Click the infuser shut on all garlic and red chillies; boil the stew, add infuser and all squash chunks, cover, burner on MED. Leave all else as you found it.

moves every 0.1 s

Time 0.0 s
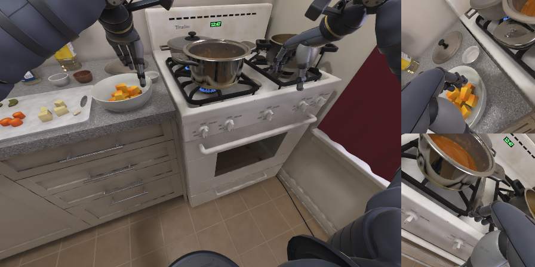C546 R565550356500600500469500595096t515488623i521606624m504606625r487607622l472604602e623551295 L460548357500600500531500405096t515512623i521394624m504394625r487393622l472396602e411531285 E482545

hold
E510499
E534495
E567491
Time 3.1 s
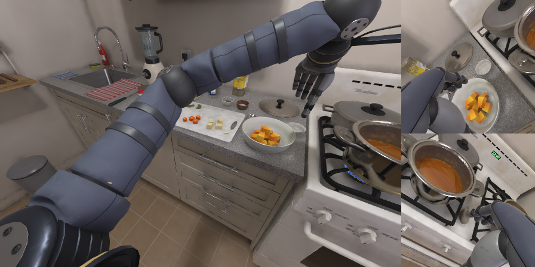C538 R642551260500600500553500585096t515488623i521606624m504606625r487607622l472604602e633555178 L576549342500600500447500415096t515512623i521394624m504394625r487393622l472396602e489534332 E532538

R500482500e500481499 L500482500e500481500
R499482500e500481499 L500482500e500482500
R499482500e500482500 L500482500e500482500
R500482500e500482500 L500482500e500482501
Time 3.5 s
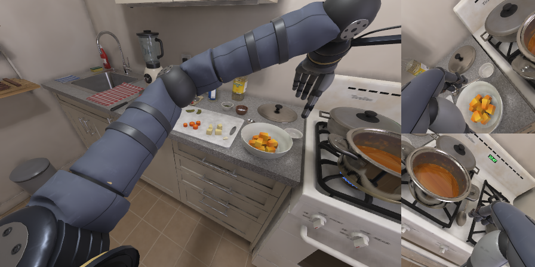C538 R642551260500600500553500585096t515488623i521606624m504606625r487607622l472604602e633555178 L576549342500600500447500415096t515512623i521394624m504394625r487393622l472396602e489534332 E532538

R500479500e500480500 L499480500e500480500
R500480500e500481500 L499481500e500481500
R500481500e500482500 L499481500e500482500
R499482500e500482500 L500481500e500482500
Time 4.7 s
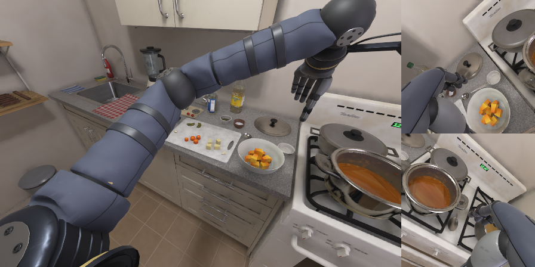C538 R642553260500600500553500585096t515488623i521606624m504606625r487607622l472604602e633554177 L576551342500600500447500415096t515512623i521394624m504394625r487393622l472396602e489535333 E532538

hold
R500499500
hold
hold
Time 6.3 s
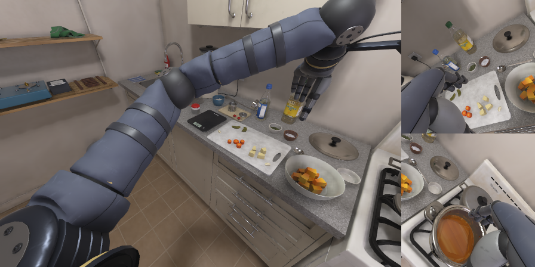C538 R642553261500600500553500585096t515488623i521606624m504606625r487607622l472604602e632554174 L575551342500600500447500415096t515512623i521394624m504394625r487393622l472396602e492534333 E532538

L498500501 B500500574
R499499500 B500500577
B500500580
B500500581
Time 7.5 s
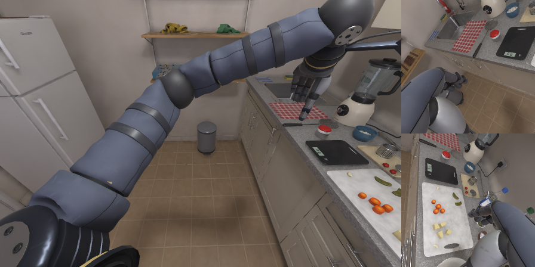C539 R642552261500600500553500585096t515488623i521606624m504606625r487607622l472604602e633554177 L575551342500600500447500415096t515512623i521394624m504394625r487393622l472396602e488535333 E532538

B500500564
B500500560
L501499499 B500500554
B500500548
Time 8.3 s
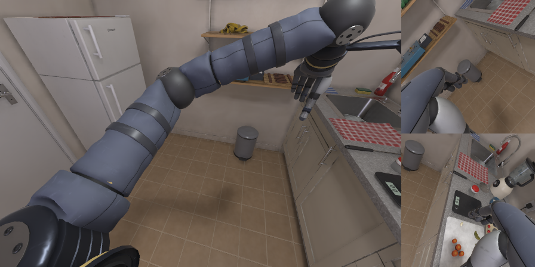C539 R642552260500600500553500585096t515488623i521606624m504606625r487607622l472604602e633554176 L576551342500600500447500415096t515512623i521394624m504394625r487393622l472396602e490534333 E532538

L501500499 B500500512
R500500499 L501500499
L501500499 B504500500
B510500499
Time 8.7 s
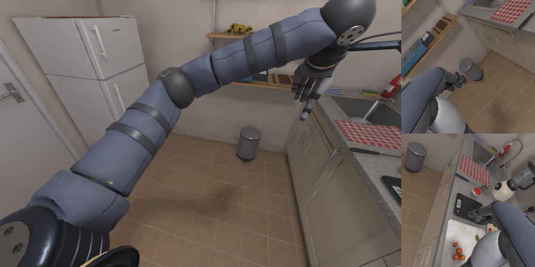C538 R642552260500600500553500585096t515488623i521606624m504606625r487607622l472604602e633554177 L576550342500600500447500415096t515512623i521394624m504394625r487393622l472396602e489535333 E532538

B517500500
R502501503 B524500500
B531500500
B537500500
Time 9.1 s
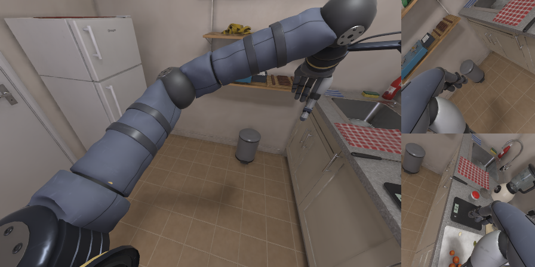C538 R642552260500600500553500585096t515488623i521606624m504606625r487607622l472604602e632554175 L576551342500600500447500415096t515512623i521394624m504394625r487393622l472396602e488534331 E532538

B543500500
B548500501
B553500501
B557500501
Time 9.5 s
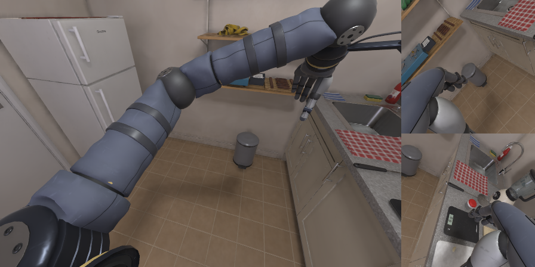C538 R642552260500600500553500585096t515488623i521606624m504606625r487607622l472604602e631554175 L576551342500600500447500415096t515512623i521394624m504394625r487393622l472396602e488534331 E532538

B561500501
B564500501
B567500501
B569500501
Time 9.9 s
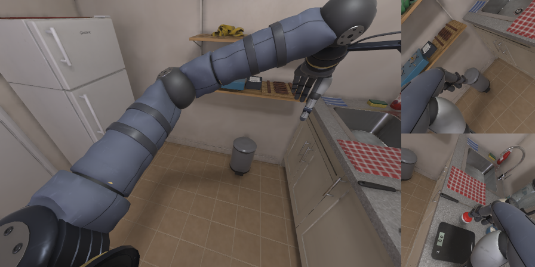C538 R642552260500600500553500585096t515488623i521606624m504606625r487607622l472604602e631554174 L576551342500600500447500415096t515512623i521394624m504394625r487393622l472396602e487534330 E532538

B570500501
B571500500
B571500500
B570500501
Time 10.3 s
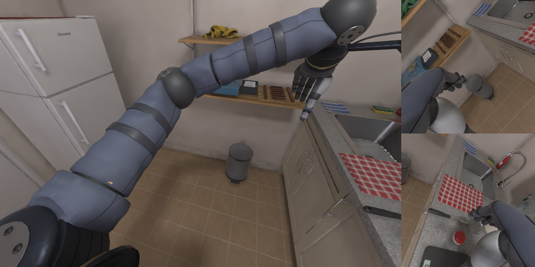C538 R642552260500600500553500585096t515488623i521606624m504606625r487607622l472604602e631554174 L576551342500600500447500415096t515512623i521394624m504394625r487393622l472396602e487534329 E532538

B568500501
B566500501
B563500501
B560500501
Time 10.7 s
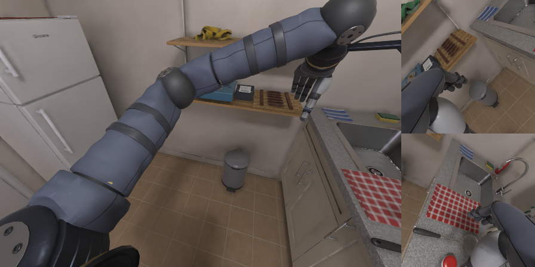C539 R642553260500600500553500585096t515488623i521606624m504606625r487607622l472604602e631554174 L576551342500600500447500415096t515512623i521394624m504394625r487393622l472396602e487534330 E532538

B556500501
B551500501
B546500500
B541500500
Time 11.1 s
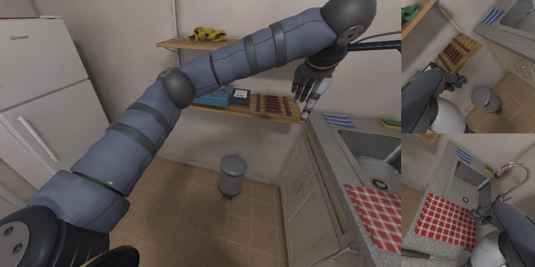C539 R642553260500600500553500585096t515488623i521606624m504606625r487607622l472604602e631554175 L576551342500600500447500415096t515512623i521394624m504394625r487393622l472396602e488534330 E532538

B535500500
B528500501
B522500500
B515500500
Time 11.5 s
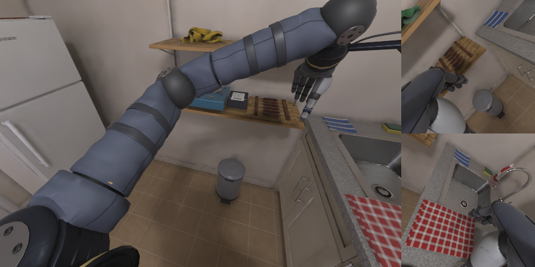C539 R642553260500600500553500585096t515488623i521606624m504606625r487607622l472604602e632554176 L576551342500600500447500415096t515512623i521394624m504394625r487393622l472396602e488534332 E532538

B508500500
B502500499
B500500496
B500500490
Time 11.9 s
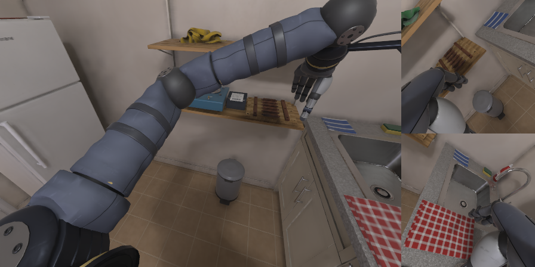C538 R642552260500600500553500585096t515488623i521606624m504606625r487607622l472604602e633554178 L576551342500600500447500415096t515512623i521394624m504394625r487393622l472396602e489534333 E532538

B500500484
B500500478
R501501499 L501500499 B500500474
R500500498 B500500469
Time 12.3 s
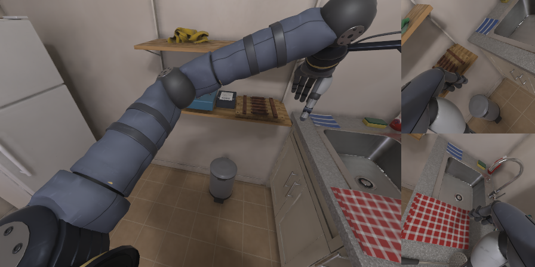C539 R642553260500600500553500585096t515488623i521606624m504606625r487607622l472604602e633554178 L576551342500600500447500415096t515512623i521394624m504394625r487393622l472396602e488534332 E532538

L500499498 B500500464
B500500458
L501500500 B500500454
B500500450
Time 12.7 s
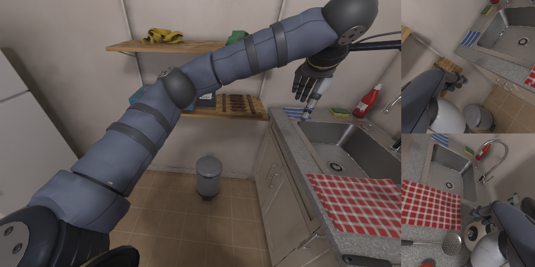C538 R642552260500600500553500585096t515488623i521606624m504606625r487607622l472604602e633554179 L576551341500600500447500415096t515512623i521394624m504394625r487393622l472396602e487534332 E532538

R500500499 B500500446
B500500441
B500500437
R500500499 B500500434
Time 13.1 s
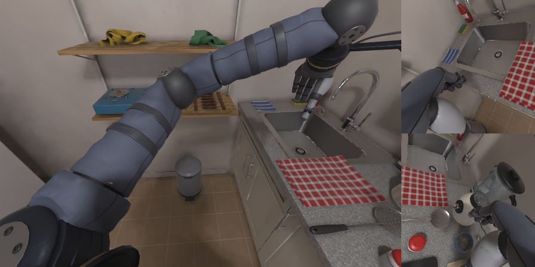C538 R642552260500600500553500585096t515488623i521606624m504606625r487607622l472604602e634554180 L576551342500600500447500415096t515512623i521394624m504394625r487393622l472396602e486534332 E532538

B500500431
L500500499 B500500428
B500500425
R500499499 B500500423
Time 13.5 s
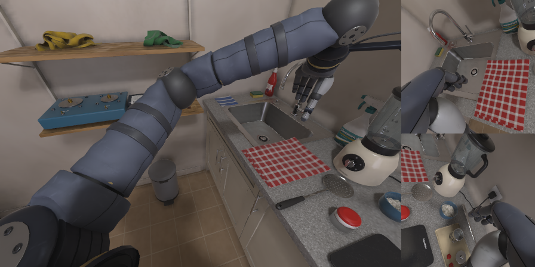C539 R642553260500600500553500585096t515488623i521606624m504606625r487607622l472604602e634554180 L576551341500600500447500415096t515512623i521394624m504394625r487393622l472396602e486534332 E532538

B500500420
B500500418
B500500417
B500500416
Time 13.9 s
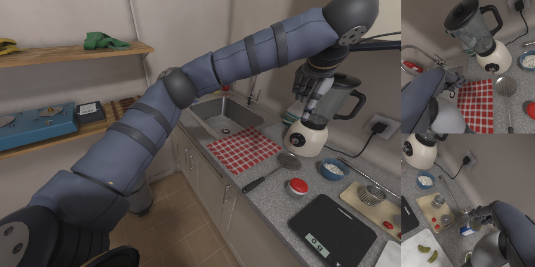C538 R642552260500600500553500585096t515488623i521606624m504606625r487607622l472604602e634554181 L576551341500600500447500415096t515512623i521394624m504394625r487393622l472396602e486534332 E532538

L500499500 B500500415
B500500415
R499500499 B500500415
B500500414
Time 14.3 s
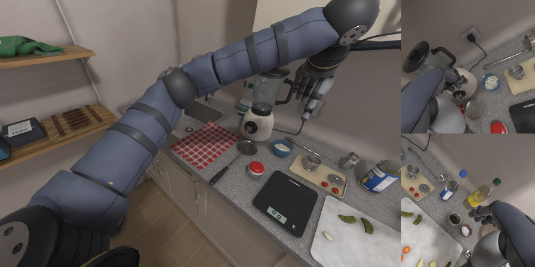C538 R642553260500600500553500585096t515488623i521606624m504606625r487607622l472604602e634554181 L576551341500600500447500415096t515512623i521394624m504394625r487393622l472396602e486534332 E532538

B500500415
L499500499 B500500416
B500500418
B500500419
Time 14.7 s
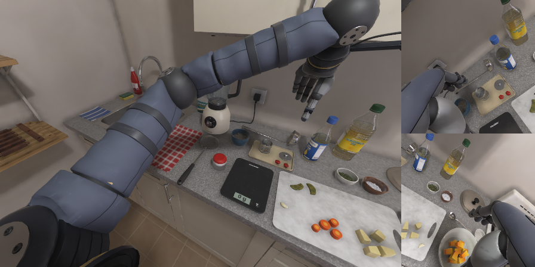C538 R642553260500600500553500585096t515488623i521606624m504606625r487607622l472604602e633554180 L576551341500600500447500415096t515512623i521394624m504394625r487393622l472396602e486534332 E532538

B500500422
B500500424
B500500426
B500500429
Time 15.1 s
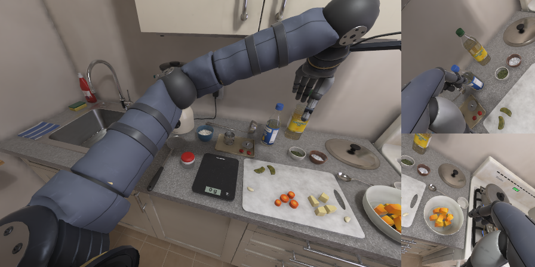C538 R642553260500600500553500585096t515488623i521606624m504606625r487607622l472604602e633554180 L576551341500600500447500415096t515512623i521394624m504394625r487393622l472396602e486534332 E532538

B500500433
R499499501 B500499437
B500499440
L498500501 B500499444
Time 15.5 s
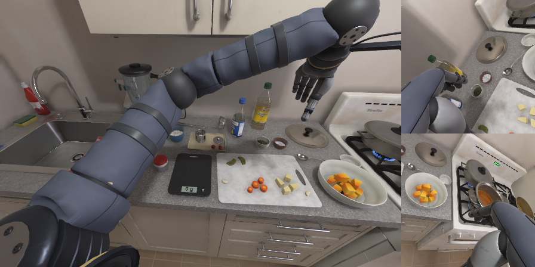C538 R642552260500600500553500585096t515488623i521606624m504606625r487607622l472604602e633554180 L576551341500600500447500415096t515512623i521394624m504394625r487393622l472396602e487534332 E532538

B500499448
B500499453
B500499457
R499500501 B500499462
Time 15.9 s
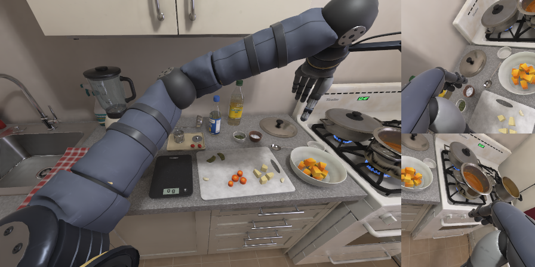C538 R642552260500600500553500585096t515488623i521606624m504606625r487607622l472604602e633554179 L576551341500600500447500415096t515512623i521394624m504394625r487393622l472396602e487534333 E532538

B500499467
B500499473
L499499501 B499499478
B499499483
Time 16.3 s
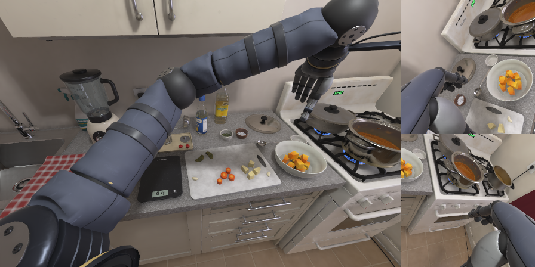C538 R642553260500600500553500585096t515488623i521606624m504606625r487607622l472604602e633554178 L576551342500600500447500415096t515512623i521394624m504394625r487393622l472396602e488534333 E532538

R499499501 L498500501 B500499487
B500499493
hold
hold
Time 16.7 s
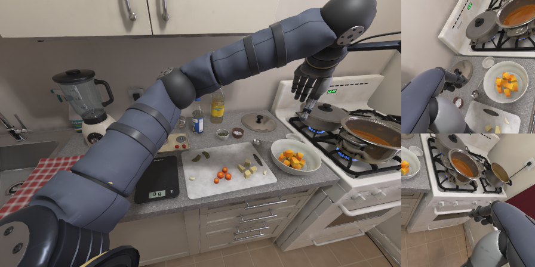C538 R642552260500600500553500585096t515488623i521606624m504606625r487607622l472604602e633554177 L576551342500600500447500415096t515512623i521394624m504394625r487393622l472396602e489534333 E532538

R499500500
L499499499
hold
hold
hold
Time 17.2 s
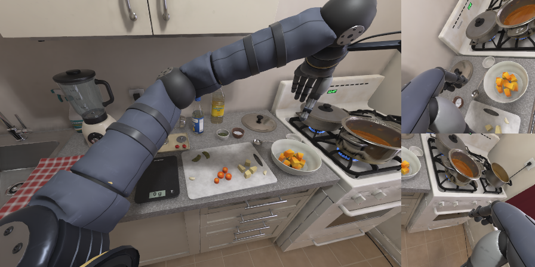C538 R642553260500600500553500585096t515488623i521606624m504606625r487607622l472604602e633554177 L576551342500600500447500415096t515512623i521394624m504394625r487393622l472396602e489534333 E532538

hold
Li498500500m500512501r500507501l500501501
Li496500500m500543488r500533498l502518507
Li495500500m501558464r502561474l505549500
Lm502542455r502554453l507562474
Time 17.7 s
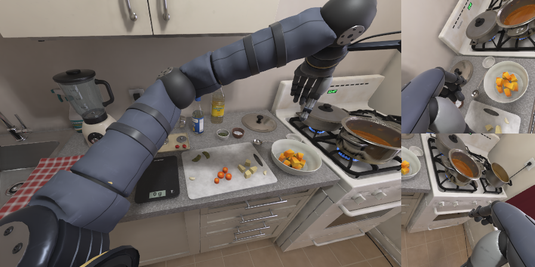C538 R642553260500600500553500585096t515488623i521606624m504606625r487607622l472604602e633554177 L576551342500600500447500415076t515512623i517395624m505448601r487446607l474434608e489534333 E532538

Li498500500m502518467r504529453l505542454
Lm501504486l503514460
Lm500502493r500501491l500500481
Lr500499495l501499494
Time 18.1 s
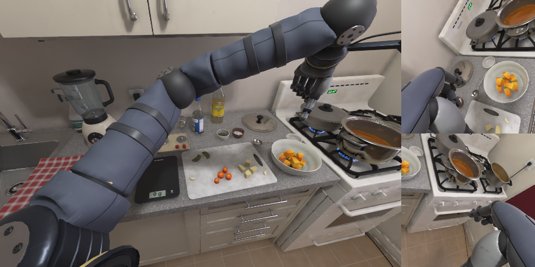C538 R642552260500600500553500585096t515488623i521606624m504606625r487607622l472604602e633554177 L576551342500600500447500415072t515512623i515395624m506456577r490461570l478461562e489534333 E532538

L499506501500497500500t500493501i500507501m500500497r500499496
L498518502500491500500t500488501i500511501
L498528503500487500500t500487501i500513501e501508502
L498531504500486500500t500489497i500514491e499503501
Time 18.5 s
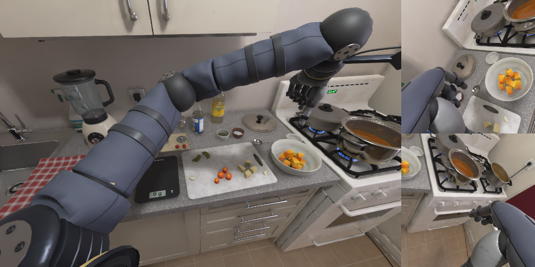C538 R642553260500600500553500585096t515488623i521606624m504606625r487607622l472604602e633554177 L575558342500600500457500410055t515501624i515406625m506456575r490460566l479461560e489537333 E532538

L498530504500485500500t500489491i500514486e502504500
L498530503500485500500t501487483i501511484e505509500
L498531503500486500500i501510491
L497530504500486500500t500489491i501509496
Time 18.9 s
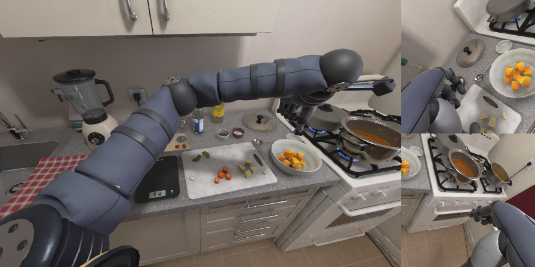C538 R642552260500600500553500585096t515488623i521606624m504606625r487607622l472604602e633554177 L574571344500600500478500402031t517485610i516424609m506456574r490460566l479461560e491540334 E532538

L497530504500485500500t499497499i500501499e507510499
L497531504500485500500t500490497i501507497m500500498r500500498l500500498e506503498
L498530503500486500500t500497499i500502500m500501500r500500499l500500499e506505498
L498529503500486500500t501498499e510510497
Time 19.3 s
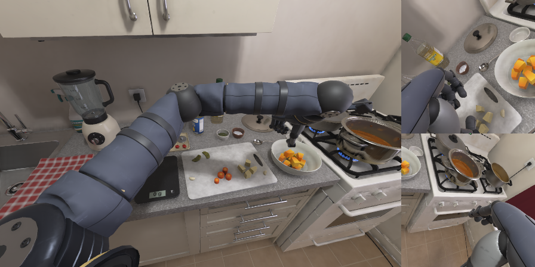C538 R642553260500600500553500585096t515488623i521606624m504606625r487607622l472604602e633554177 L573585346500600500500500400018t516476606i517431606m506456573r490460565l479461559e493544333 E532538

L498530504500485501500t501500500m500500501r500500501l500500501
L497531504500485501500t501496499i501506498m500500499r500499500l501500500
L497530504500486500500t500499500i500500501m500499500r500500501l500500501
L498531504500486500500i500499501
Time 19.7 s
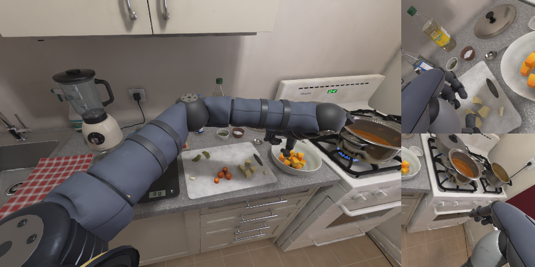C538 R642552260500600500553500585096t515488623i521606624m504606625r487607622l472604602e633554177 L572598347500600500523500403015t517475606i517433607m506457574r490460566l479461559e497551332 E532538

L498530503500485500500
L497529503500485500500
L498528503500486500500
L498527503501486500500
